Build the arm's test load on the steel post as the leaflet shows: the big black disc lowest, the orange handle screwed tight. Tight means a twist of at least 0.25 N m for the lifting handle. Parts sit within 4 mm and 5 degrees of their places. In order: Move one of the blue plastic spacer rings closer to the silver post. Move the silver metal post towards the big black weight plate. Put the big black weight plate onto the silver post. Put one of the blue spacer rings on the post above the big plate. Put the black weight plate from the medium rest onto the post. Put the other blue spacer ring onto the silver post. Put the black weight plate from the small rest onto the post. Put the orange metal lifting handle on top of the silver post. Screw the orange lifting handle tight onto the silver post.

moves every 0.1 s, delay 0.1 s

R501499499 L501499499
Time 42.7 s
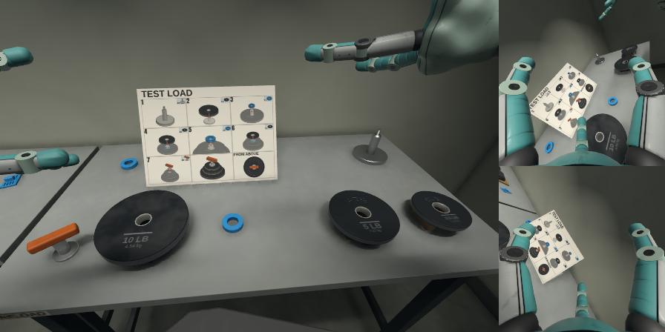C537 R534510340435507576572472564142t500418647i571541647m429541647e622554285 L438534315580507560560501420142t500582647i571459647m429459647e364593270 E510537

R501497499 L501497499
R501492498e500495500 L501492499e500494500
R501486498e500488500 L500486498e500487500
R500478498e500480501 L500478498e500479500
R500472498e499475501 L500472498e499473500
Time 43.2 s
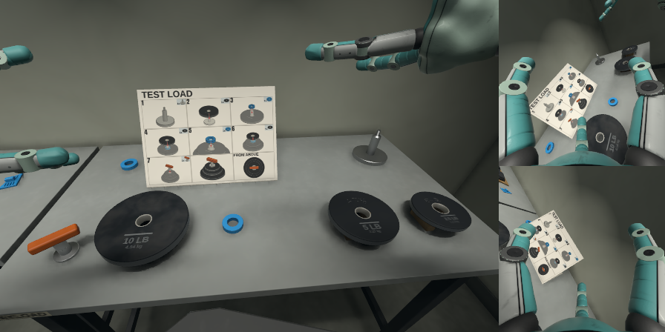C537 R534509340435507576572472564142t500418647i571541647m429541647e622554285 L438533315580507560560501420142t500582647i571459647m429459647e364593270 E510537

R501467498e499470501 L501467499e498467501
R501466499e499470501 L501466499e498467501
R501469499e499472501 L501469498e499469500
R501471499e499474501 L501471498e500472500
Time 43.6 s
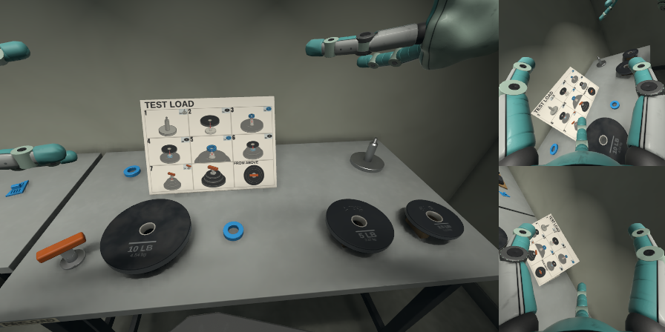C537 R534508340435507576572472564142t500418647i571541647m429541647e621552285 L438532315580507560560501420142t500582647i571459647m429459647e363591270 E510537

R501472498e500474500 L501472498e500473500
R501473498e500475500 L501473499e500474500
R501474498e500476500 L501474499e501475500
R501472498e500475500 L501472499e500473500
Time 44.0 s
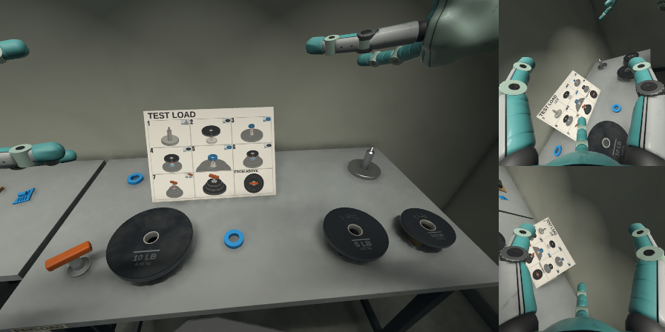C537 R534508340435507576572472564142t500418647i571541647m429541647e621551285 L438532315580507560560501420142t500582647i571459647m429459647e363590270 E510537

R501473499e500475500 L501473498e501474500
R500472499e500474500 L501471498e500473500
R500472499e500474500 L500471498e500473500
R501471498e500474501 L500471499e500472500
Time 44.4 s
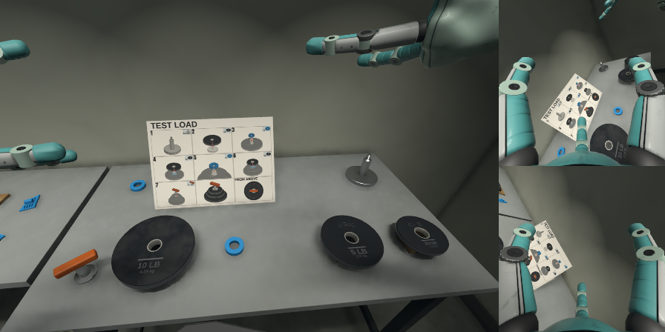C537 R534508340435507576572472564142t500418647i571541647m429541647e621551285 L438532315580507560560501420142t500582647i571459647m429459647e363590270 E510537

R501472498e500474500 L500472499e500473500
R501473498e500475500 L501473498e500474500
R501475498e500477500 L501475498e501477500
R501480498e501481500 L501480498e503482499
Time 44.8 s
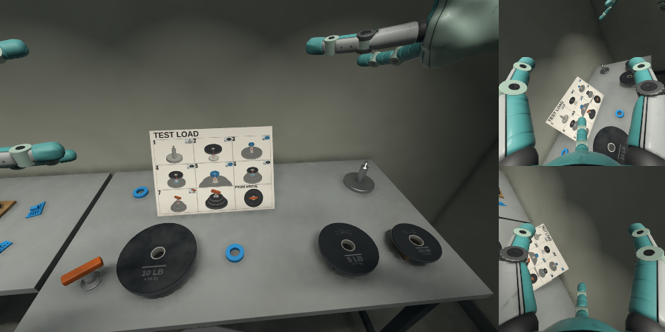C537 R534508340435507576572472564142t500418647i571541647m429541647e621552285 L438532315580507560560501420142t500582647i571459647m429459647e363591270 E510537

R501486498 L501486498e503489499
hold
hold
hold
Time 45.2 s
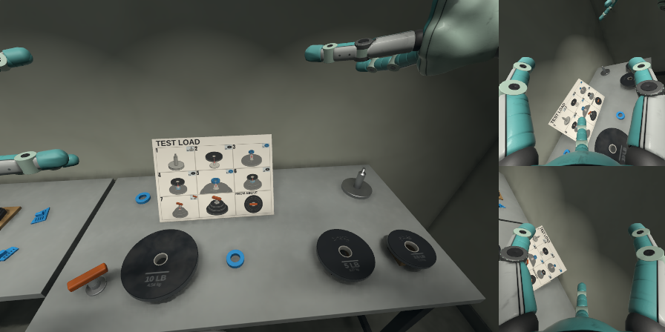C537 R534510340435507576572472564142t500418647i571541647m429541647e622554285 L438534315580507560560501420142t500582647i571459647m429459647e364594270 E510537

hold
hold
hold
B503497503
B509488512
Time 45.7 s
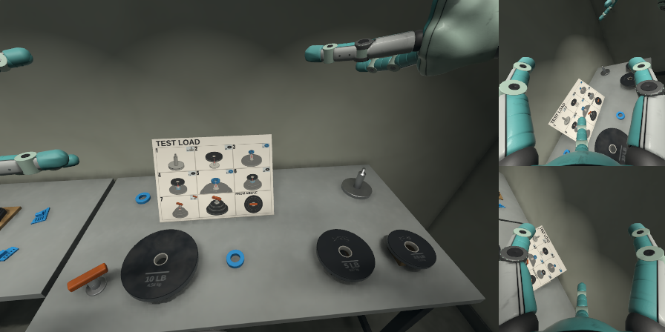C537 R534510340435507576572472564142t500418647i571541647m429541647e622554285 L438534315580507560560501420142t500582647i571459647m429459647e365593270 E510537

B519476525
B528465537
B536456545
B540451550
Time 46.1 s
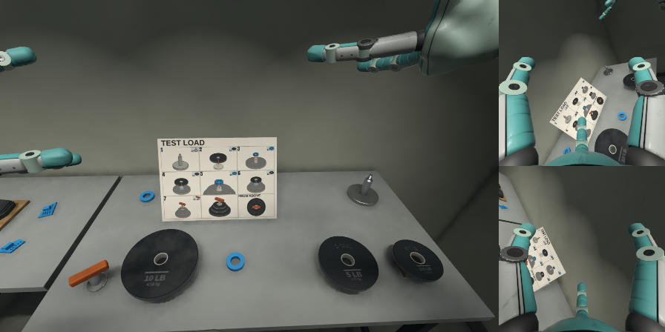C537 R535509340436507576572471563142t500418647i571541647m429541647e625555286 L439534316580506560560501420142t500582647i571459647m429459647e367593272 E510537

B541451551
R497499499 B538454549
B533460542
B525469533
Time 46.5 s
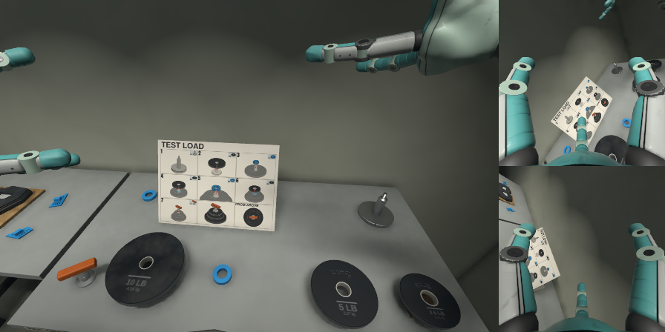C537 R534510340435507576572473564142t500418647i571541647m429541647e621554287 L438534315580507560560501420142t500582647i571459647m429459647e364593268 E510537

B516480521
L495499496
hold
hold
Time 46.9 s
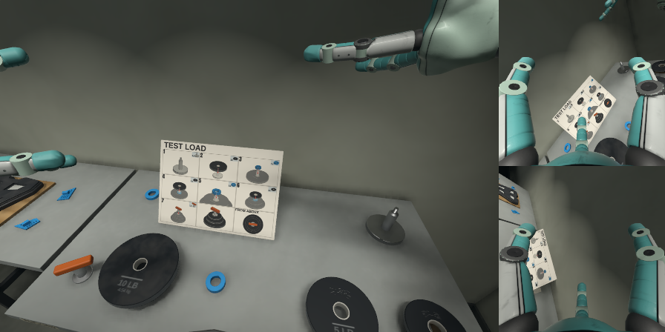C537 R534510339435507576572472564142t500418647i571541647m429541647e620553284 L437533314579507560560501420142t500582647i571459647m429459647e362593269 E510537

hold
hold
hold
hold
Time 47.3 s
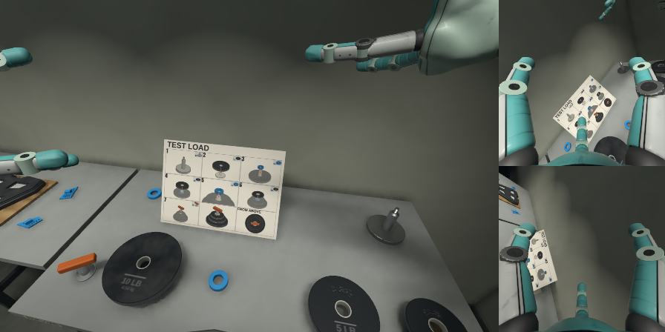C537 R534510340435507576572471564142t500418647i571541647m429541647e623554285 L438534315580507560560501420142t500582647i571459647m429459647e365593270 E510537

hold
hold
hold
hold
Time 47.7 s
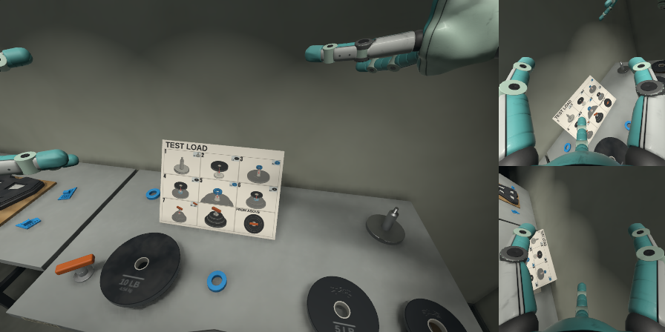C537 R534510339435507576572472564142t500418647i571541647m429541647e622554284 L438534315580507560560501420142t500582647i571459647m429459647e364593270 E510537

hold
hold
E499504
E493523
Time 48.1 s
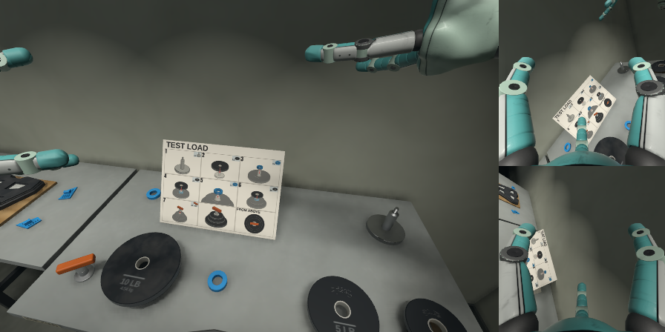C537 R534510340435507576572472564142t500418647i571541647m429541647e622554285 L438534315580507560560501420142t500582647i571459647m429459647e364593270 E510537

E486549
E479571
E479574
E484555
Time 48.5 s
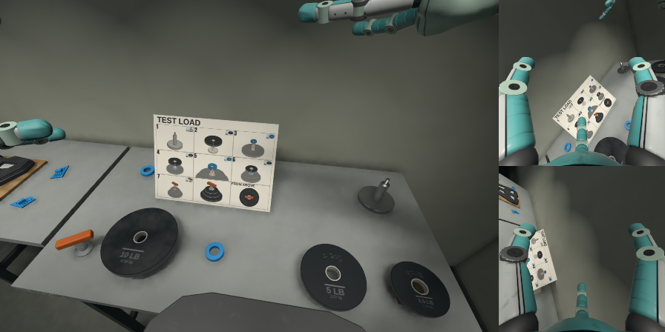C545 R530507342432507573569472567142t500418647i571541647m429541647e619551291 L435531313577507563564501423142t500582647i571459647m429459647e363591265 E508545

hold
hold
hold
hold
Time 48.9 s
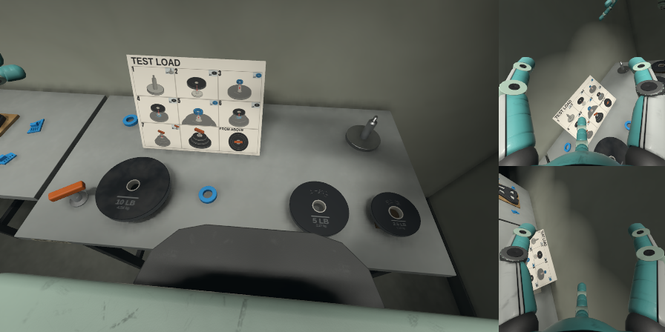C556 R524504346428507569565472570142t500418647i571541647m429541647e616548299 L430528312573507568568501426142t500582647i571459647m429459647e361588259 E505556

hold
hold
R498508497497500501500t500503500i497498500m503498500
R494518496493501502500t500512500i490494500m510494500
R488534494488501503500i490494500m510494500
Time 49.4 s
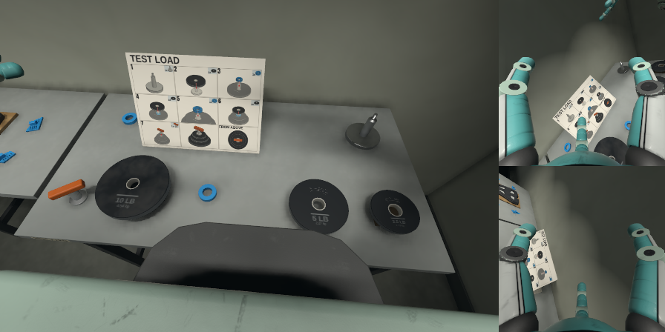C556 R523505345428508569565473571142t500420647i569540647m431540647e616548300 L430528312573507568568501427142t500582647i571459647m429459647e361587259 E505556

R483545493483502503500t500510499i491495499m509495499
R479555492480502504500t500507499i491495499m509495499
R477561492477503505500t500506500i490495500m510495500
R476564492476503505500t500505500i489494500m511494500
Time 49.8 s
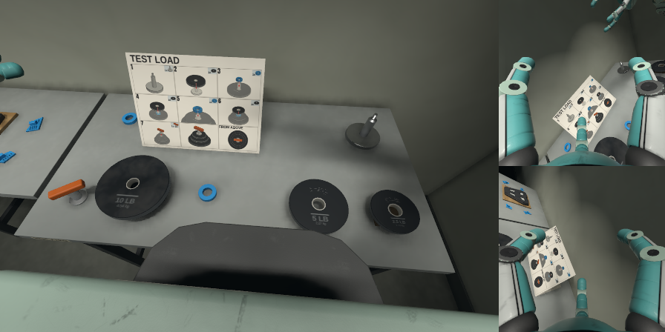C556 R517520344429518568568489573114t500434646i556532646m444532646e614553301 L430528312573507568568501427142t500582647i571459647m429459647e361587259 E505556

R476565491476503505500t500506500i489494500m511494500
R476565491476503505500t500507500i490494500m510494500
R476565491476502505500t500508500i496497500m504497500
R476565491476503505500t500509500i496497500m504497500e477541509
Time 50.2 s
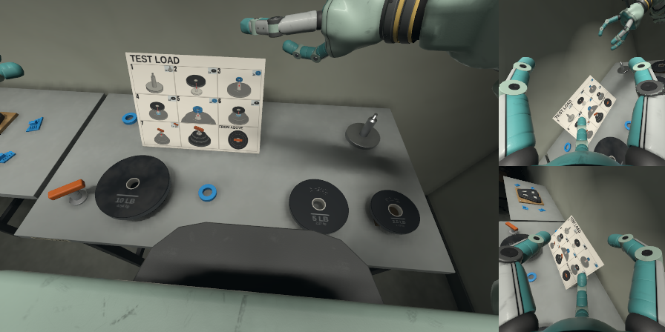C556 R508546341430533563570517569088t500443646i543525647m457525647e608564306 L430528312573507568568501427142t500582647i571459647m429459647e361587259 E505556

R476565492476503505500t500509500
R476565491476503505500t500499500i496498500m504498500
R476565492476503505500t500508500i485492498m515492498
R476565492476502505500t500503500i497498500m503498500
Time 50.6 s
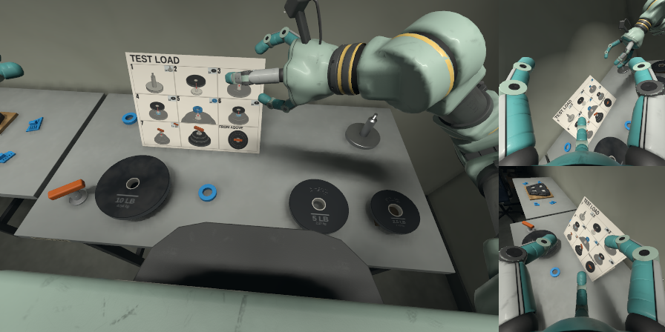C556 R500568339429545555570539559076t500449647i538522646m462522646e600579307 L430528312573507568568501427142t500582647i571459647m429459647e361587259 E505556

R476565492477502505500t500513499i490494498m510494498
R477565492477503505500t500501500i508504501m492504501
R476565491477503505500t500499500
R476565492476503505500i508505501m492505501
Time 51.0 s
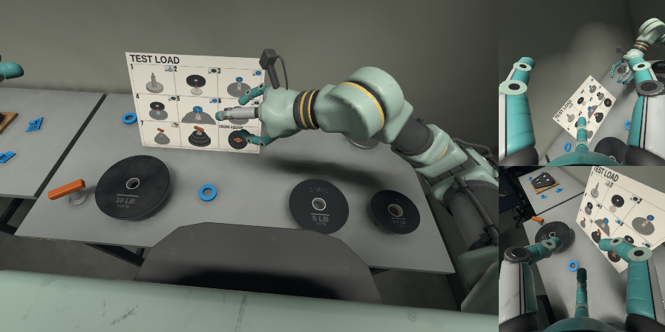C556 R492590336428554543569557545071t500455646i537521646m463521646e594595304 L430528312573507568568501427142t500582647i571459647m429459647e361587259 E505556

R476566492476503505500
R476566492476503505500t500499500e477548476
R477566492476503505500e476546474
R477566492476503505500
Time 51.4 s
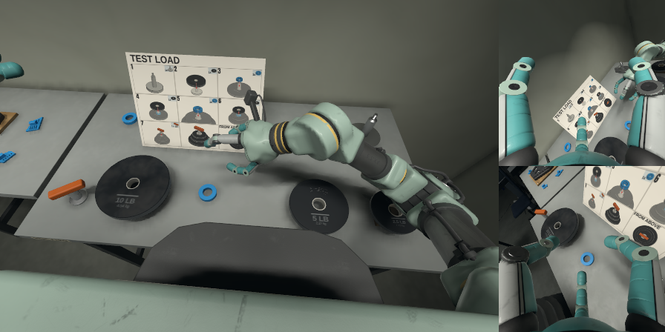C556 R484609334426559532567569527077t500454646i540523647m460523647e588606299 L430528312573507568568501427142t500582647i571459647m429459647e361587259 E505556

R477565492477503505500
R477563493478503505500
R479558493479502505500
R483548494483502504500
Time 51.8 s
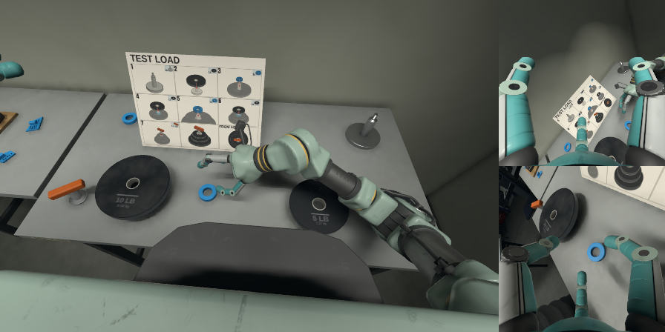C556 R475633332422561517562578503077t500453646i540523647m460523647e578622289 L430528312573507568568501427142t500582647i571459647m429459647e361587259 E505556

R488537495487502503500
R493521497492501502500
R497509498
hold
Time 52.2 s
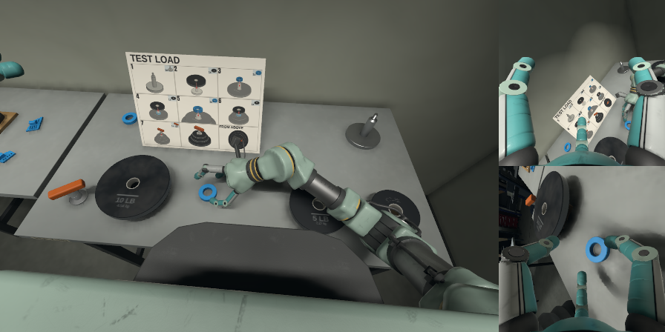C556 R472643331421560510560580492077t500453646i540523647m460523647e575625286 L430528312573507568568501427142t500582647i571459647m429459647e361587259 E505556

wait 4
R501497499
hold
hold
hold
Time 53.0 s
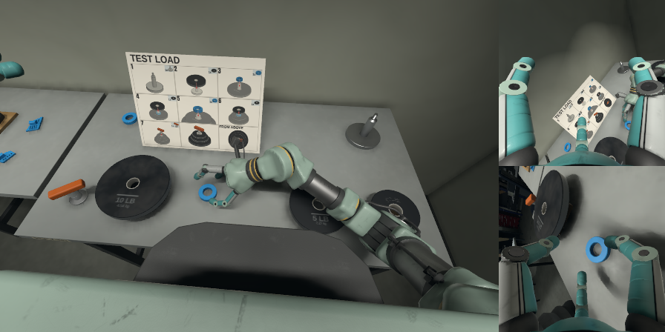C556 R472643331421560510560580492077t500453646i540523647m460523647e575625286 L430528312573507568568501427142t500582647i571459647m429459647e361587259 E505556

R500501499
R498504499
R495508499
R493511499
R491513499
